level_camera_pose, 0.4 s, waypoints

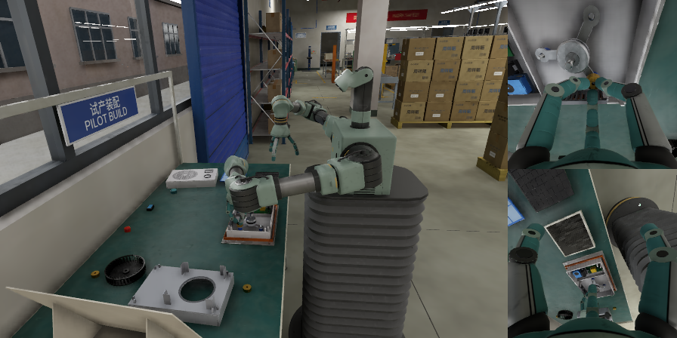R 115 501 1484, -1 100 0, 53 0 -85, 142, tips 0 -82 147, 71 41 146, -71 41 146. L -83 672 1142, 0 100 1, 36 0 -93, 11, tips 0 14 147, 11 -7 146, -11 -6 146. Base. Camera 1545, -1 36 93, 100 3 0
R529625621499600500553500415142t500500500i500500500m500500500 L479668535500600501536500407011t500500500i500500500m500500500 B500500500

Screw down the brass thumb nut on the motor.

L480671535500600501553500415000t500499499i499502499m505504497
